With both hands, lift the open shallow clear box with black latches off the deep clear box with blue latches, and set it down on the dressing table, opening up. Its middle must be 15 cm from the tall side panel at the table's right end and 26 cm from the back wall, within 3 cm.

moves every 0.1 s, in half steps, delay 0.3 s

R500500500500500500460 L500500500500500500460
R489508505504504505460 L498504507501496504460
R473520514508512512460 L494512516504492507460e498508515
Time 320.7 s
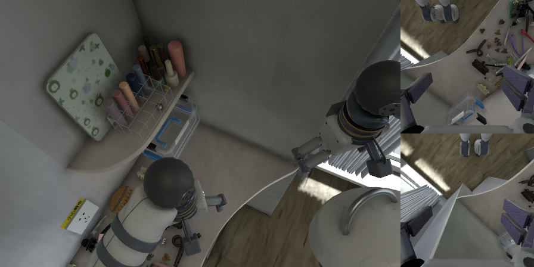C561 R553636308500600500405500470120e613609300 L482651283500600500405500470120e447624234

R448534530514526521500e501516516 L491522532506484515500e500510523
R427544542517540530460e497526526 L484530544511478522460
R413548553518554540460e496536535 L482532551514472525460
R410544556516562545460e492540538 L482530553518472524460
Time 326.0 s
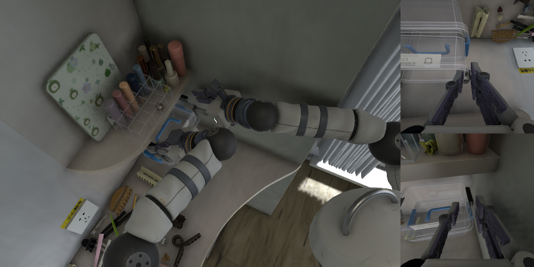C561 R484664364432550554562500579031e588640316 L459670333429564528459494409013e462624261

hold
hold
hold
hold
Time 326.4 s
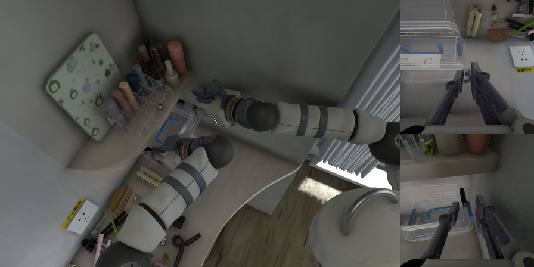C561 R484664364432550554562500579031e588640316 L457670329429564529458494410013e459624258

hold
L499502502
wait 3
R487516506495504504500
R474530510491504505500
R468538512
R474534512
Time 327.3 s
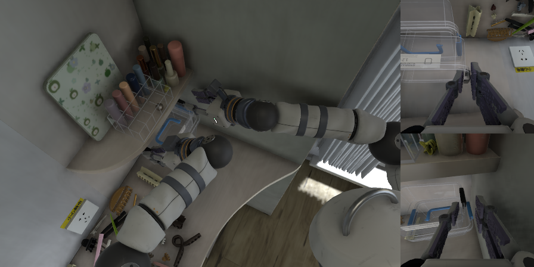C561 R484664365432550554562500578031e588640316 L457670329429564529458494410013e459624258

R500500500
hold
hold
hold
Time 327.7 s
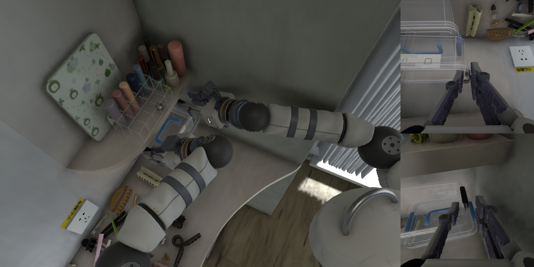C561 R480669366432551553563504577031e584643316 L457670329429564529458494410013e459624258

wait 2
Re501488496
Re499474490
Re497460482
R500500500e492458479
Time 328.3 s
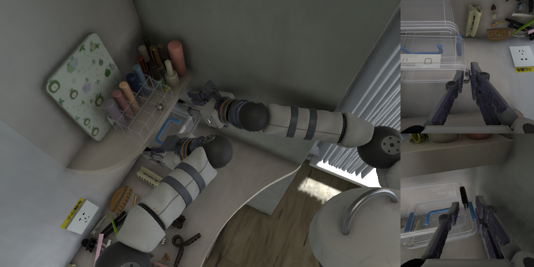C561 R480669366432551553563504577031e584643316 L457671329429564529458494410013e459624258

Re487462479
Re490470480
hold
hold
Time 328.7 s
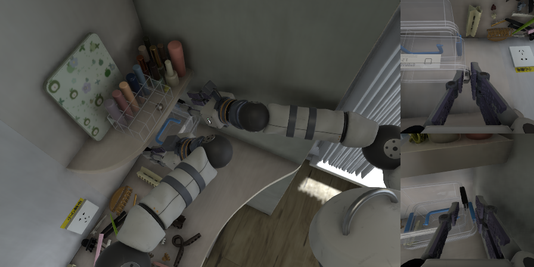C561 R480669366432550553563504577031e583637313 L457670329429564529458494410013e459624258

hold
R495510504
R487518506
R485522506
R487520506
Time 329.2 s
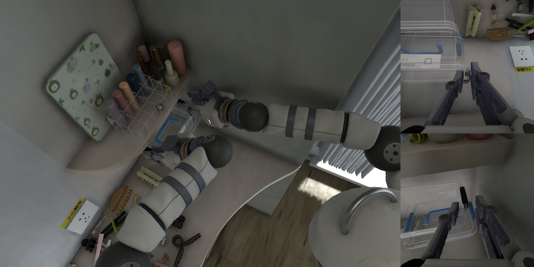C561 R480669366432551553563504577031e582633310 L457671329429564529458494410013e459624258

hold
hold
R501500502
R501500502500500500479
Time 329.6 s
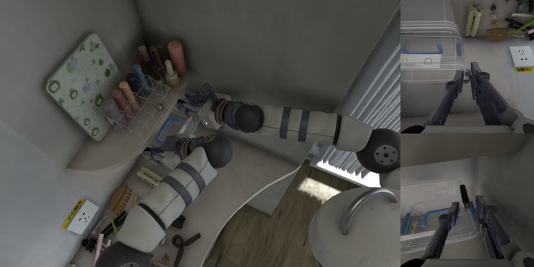C561 R478673367432551553563504577031e579637311 L457671329429564529458494410013e459624258

hold
hold
hold
hold
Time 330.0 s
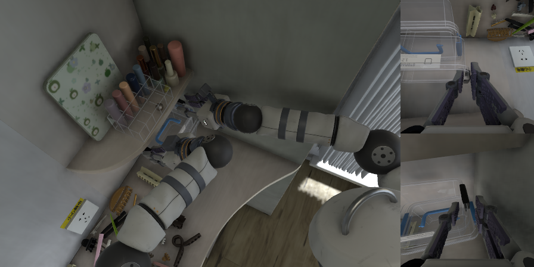C561 R477673368432551553563504577031e578637311 L457671329429564529458494410013e459624258

R501500502
hold
R501500502500504500494
R501500502500504500504
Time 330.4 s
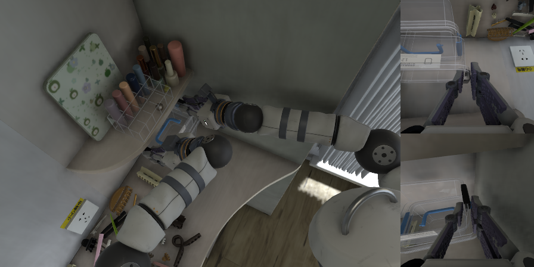C561 R477673367431551552562504578015e579637311 L456671330429564529457494410013e459624258

hold
R499500502
hold
hold
hold
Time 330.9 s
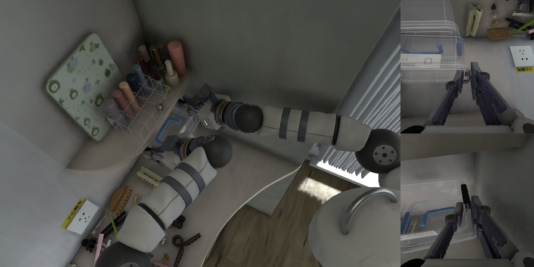C561 R477673367431551552562504578014e579637311 L457671330429564529457494410013e459624258

R498492501503504497500 L499500496505498496500
R499484496507504496500 L502496493511498495500
R512476490 L514488485509500495500
R532476482 L535480477
R553482474 L555484469
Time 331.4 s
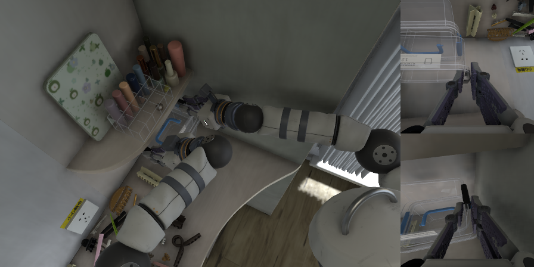C561 R477673367431551552562503578014e579637311 L456671329429564530458495410013e459624257

R567492466 L570492461
R575498459 L578498454499498498500
R581500455498502499500 L586500452
R583500455e588480507 L587500449
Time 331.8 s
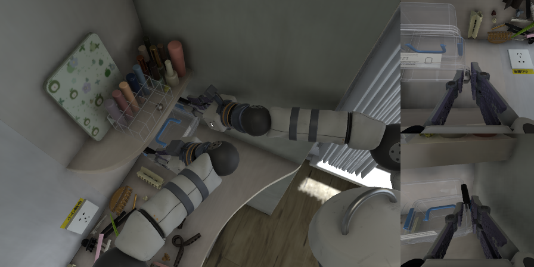C561 R483669363432550554562500579014e585629310 L462668326430564533457500410013e459622255

R582504453e593504518 L585504450498498499500
R577522456e585526525 L578522454
R566544464500504500500 L569544459498498499500
R548568473500502500500 L551568468
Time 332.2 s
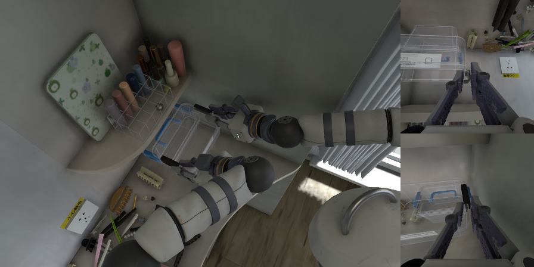C561 R499669354431550553561500579014e602621310 L478668316430564532458500409013e466617258

R530582483 L535582477499498498500
R514586492 L516586489
R504582499 L505582494
R500570500 L501570498e506538534
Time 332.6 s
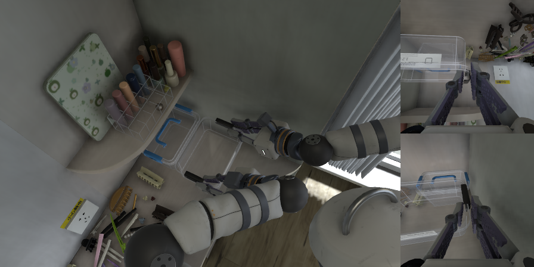C561 R512676346431550552560499580014e616627315 L492675308430564531459500409013e474616264

R501560502 L501558498
R501544502 L502544499
R499532502 L500532500
R499520502 L500520500
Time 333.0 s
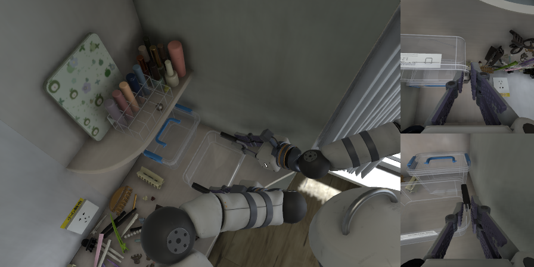C561 R514692345431550552560500580014e616638320 L494692306430564531460500409013e477623272

R499512504 L500512500
R499506504
L501502502
hold
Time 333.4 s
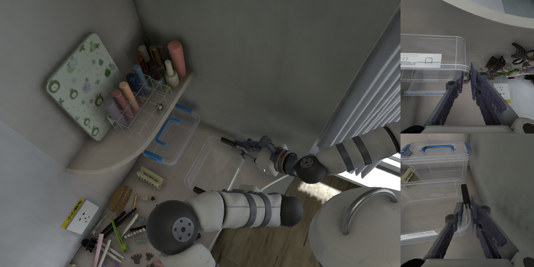C561 R514699344431550552560500580014e616644322 L494699306430564531460500409013e478627275

hold
L500500500
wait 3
R499500504500506500517 L500500500500500500518
hold
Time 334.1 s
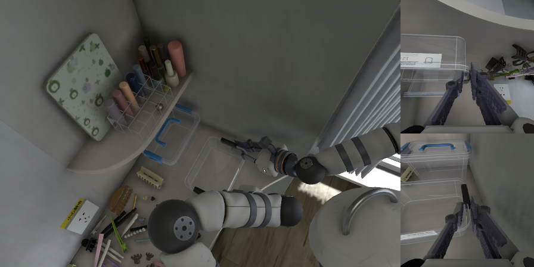C561 R514700344431550552560500580014e616645322 L494699306430564531459500409013e479627275

hold
hold
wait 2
R501496498 L501496502
R503488497 L502490501
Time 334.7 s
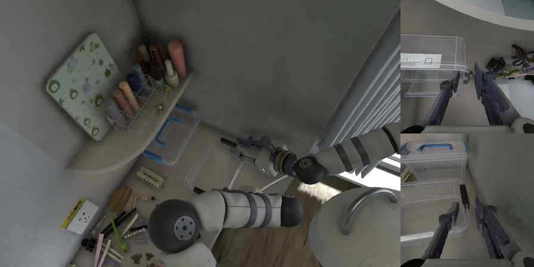C561 R514700345432550553561500579031e615645322 L494699306430564531459500409031e479627275

R507474496 L508476498
R515458494 L514458492
R522444489 L521444487
R527434486 L527436486
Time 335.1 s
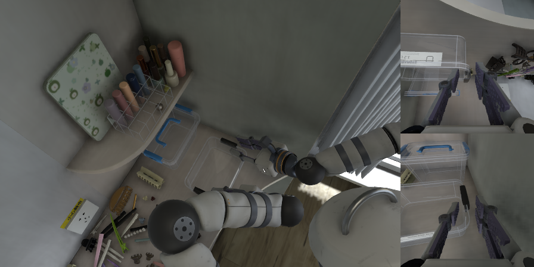C561 R514699345432550554562500579031e615644322 L495698306430564531460500409031e479626275

R527436486 L528436488
R523448487 L524448489
R514466492 L514466492
R507482496 L507484496
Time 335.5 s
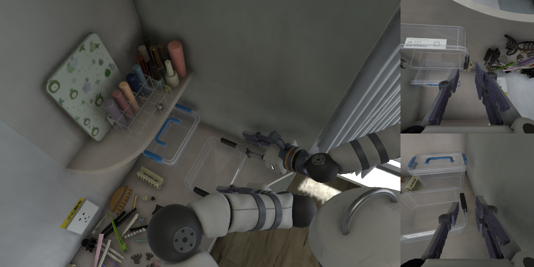C561 R519687342432550554562500579031e620636319 L499687304430564531459500409031e480621271

L502494499
hold
hold
hold
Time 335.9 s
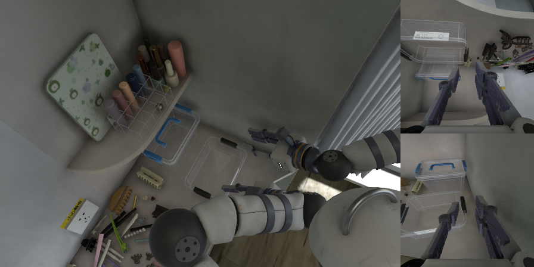C561 R522681341432550554562500579031e625631315 L502681302430564531459500409031e482616269

hold
hold
hold
hold
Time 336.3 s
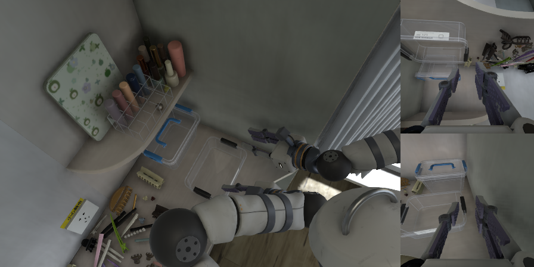C561 R522681341432550554562500579031e625631315 L502680302430564531459500409031e482616269

hold
hold
hold
hold
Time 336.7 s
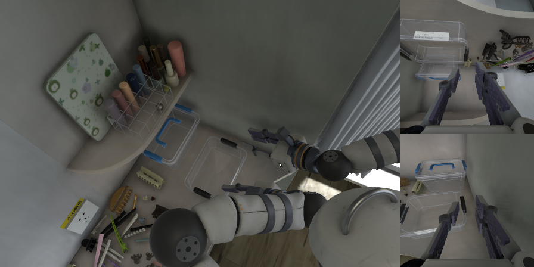C561 R522681341432550554562500579031e625631315 L502680302430564531459500409031e482616269

done
